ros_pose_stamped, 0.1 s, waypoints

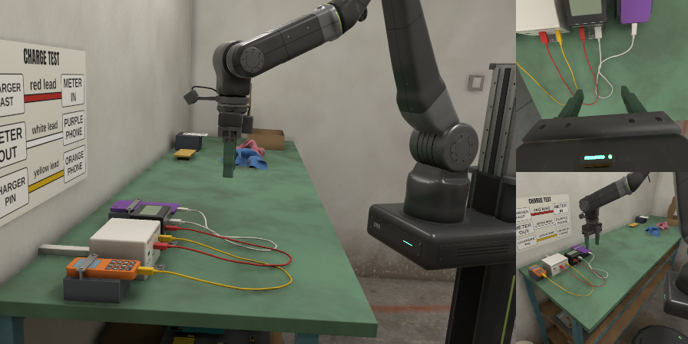R 592 -24 172, 0 0 -100, -32 -95 0, 70. Base. Camera 849 893 368, -32 -92 -21, -95 32 6
pose: {position: {x: 0.5918, y: -0.0236, z: 0.1721}, orientation: {x: -0.987, y: 0.162, z: 0.000, w: 0.001}}
gripper: {position: 0.0701}
base: {forward: 0.0000, left: 0.0000, turn_left: 0.000}

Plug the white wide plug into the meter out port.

finished: true
